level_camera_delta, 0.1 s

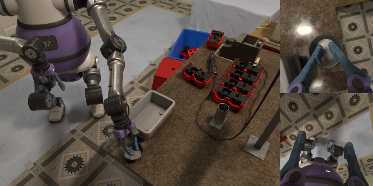R -411 675 721, 0 100 0, -99 0 -14, 100. L -34 787 470, 29 88 -37, -61 -13 -79, 14. Camera 823, 0 70 71, 100 1 0

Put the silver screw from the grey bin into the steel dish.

R500500500 L499462502
